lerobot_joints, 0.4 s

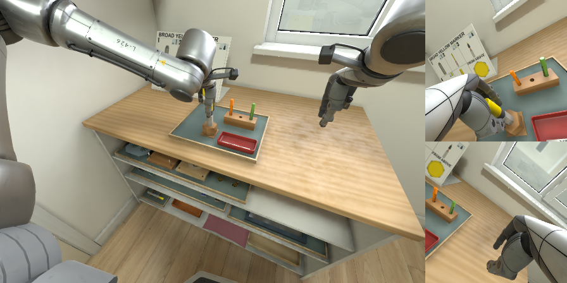R joints 94 68 -59 116 -102 96 -104, 541 -169 183, 0 0 -100, 99 -16 0, 14, tips 15 29 134, 16 72 136, 7 47 80, -11 43 71. L joints 116 64 -108 128 69 -67 105, 614 151 111, -1 -1 -100, -98 -19 1, 25, tips 15 -30 134, 25 -71 136, 7 -71 136, -11 -44 72. Torso joints 471. Base. Camera 135 20 416, 72 18 -68, 24 -97 0
{"right_j1.pos": 94.4, "right_j2.pos": 67.9, "right_j3.pos": -58.7, "right_j4.pos": 115.6, "right_j5.pos": -101.9, "right_j6.pos": 95.6, "right_j7.pos": -104.2, "right_grip.pos": 14, "right_thumb_x.pos": 15.1, "right_thumb_y.pos": 29.4, "right_thumb_z.pos": 134.1, "right_index_x.pos": 16.5, "right_index_y.pos": 72.2, "right_index_z.pos": 135.9, "right_middle_x.pos": 6.6, "right_middle_y.pos": 47.1, "right_middle_z.pos": 80.2, "right_ring_x.pos": -10.6, "right_ring_y.pos": 43.4, "right_ring_z.pos": 71.3, "left_j1.pos": 116.2, "left_j2.pos": 63.7, "left_j3.pos": -107.8, "left_j4.pos": 128.2, "left_j5.pos": 68.8, "left_j6.pos": -67.1, "left_j7.pos": 104.8, "left_grip.pos": 25, "left_thumb_x.pos": 15.1, "left_thumb_y.pos": -29.6, "left_thumb_z.pos": 134.1, "left_index_x.pos": 25.4, "left_index_y.pos": -71.3, "left_index_z.pos": 135.8, "left_middle_x.pos": 6.5, "left_middle_y.pos": -71.4, "left_middle_z.pos": 135.5, "left_ring_x.pos": -10.7, "left_ring_y.pos": -43.5, "left_ring_z.pos": 71.5, "t1.pos": 471.0, "forward.pos": 0.0, "left.pos": 0.0, "turn_left.pos": 0.0}

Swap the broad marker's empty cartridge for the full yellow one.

{"right_j1.pos": 94.5, "right_j2.pos": 68.0, "right_j3.pos": -58.6, "right_j4.pos": 115.6, "right_j5.pos": -101.8, "right_j6.pos": 95.6, "right_j7.pos": -104.2, "right_grip.pos": 13, "right_thumb_x.pos": 15.4, "right_thumb_y.pos": 29.4, "right_thumb_z.pos": 134.2, "right_index_x.pos": 16.3, "right_index_y.pos": 71.9, "right_index_z.pos": 135.8, "right_middle_x.pos": 6.5, "right_middle_y.pos": 47.3, "right_middle_z.pos": 80.3, "right_ring_x.pos": -10.6, "right_ring_y.pos": 43.3, "right_ring_z.pos": 70.8, "left_j1.pos": 120.8, "left_j2.pos": 47.6, "left_j3.pos": -108.0, "left_j4.pos": 114.9, "left_j5.pos": 94.8, "left_j6.pos": -91.4, "left_j7.pos": 145.5, "left_grip.pos": 25, "left_thumb_x.pos": 15.0, "left_thumb_y.pos": -29.7, "left_thumb_z.pos": 134.1, "left_index_x.pos": 25.4, "left_index_y.pos": -71.2, "left_index_z.pos": 135.8, "left_middle_x.pos": 6.5, "left_middle_y.pos": -71.3, "left_middle_z.pos": 135.6, "left_ring_x.pos": -10.7, "left_ring_y.pos": -43.6, "left_ring_z.pos": 71.5, "t1.pos": 470.7, "forward.pos": 0.0, "left.pos": 0.0, "turn_left.pos": 0.0}
